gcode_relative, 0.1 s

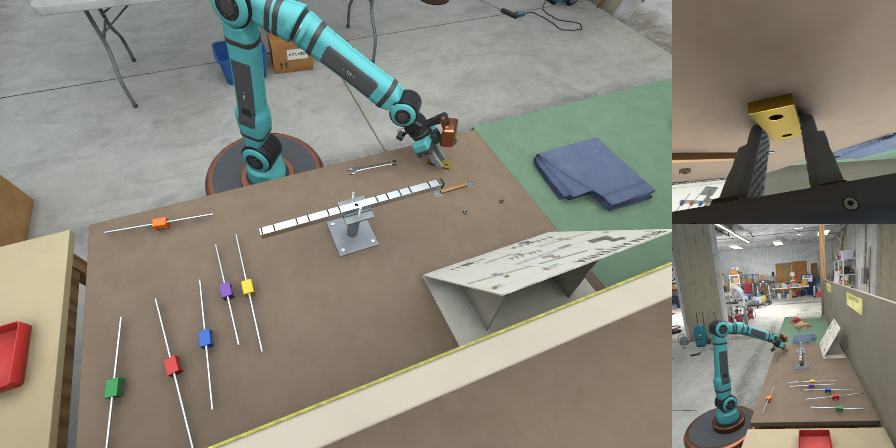R 576 486 16, 52 47 -72, -67 74 0, 27. Camera 1066 -164 788, -46 25 -85, 44 90 3

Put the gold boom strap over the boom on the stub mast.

G91 G1 X0.2 Y0.2 Z3.0 A0.0 B0.0 C0.0 S17.4
